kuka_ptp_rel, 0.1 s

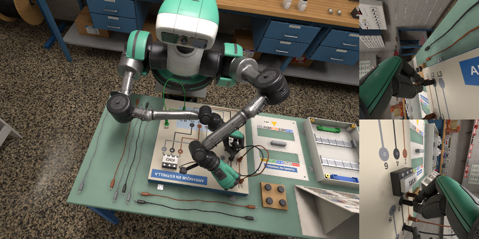R joints 93 4 -82 100 -121 47 150, 430 262 93, 64 31 -71, -44 90 0, 0, tips 12 37 125, 21 46 124, 6 44 71, -10 40 63, -21 39 57. L joints 136 22 -135 96 -100 99 -104, 535 256 85, -35 61 -70, -86 -51 -1, 0, tips 9 -40 124, 16 -54 126, 6 -45 63, -10 -42 56, -22 -42 51. Torso joints 183. Base. Camera 817 21 875, -55 0 -83, -12 99 7

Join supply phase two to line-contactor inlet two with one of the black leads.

R: PTP_REL {A1 -0.13, A2 0.14, A3 -0.48, A4 0.01, A5 -0.26, A6 -0.45, A7 0.15}
R: SET_thumb({thumb_x -0.2, thumb_y -3.0, thumb_z 1.8})
R: SET_index({index_x -0.7, index_y 5.1, index_z 2.6})
R: SET_middle({middle_x 0.0, middle_y 0.0, middle_z -1.3})
R: SET_ring({ring_x 0.0, ring_y -0.1, ring_z -1.3})
R: SET_little({little_x -0.1, little_y 1.0, little_z -1.2})
L: PTP_REL {A1 -0.06, A2 0.01, A3 -0.03, A4 -0.13, A5 -0.04, A6 -0.08, A7 -0.10}
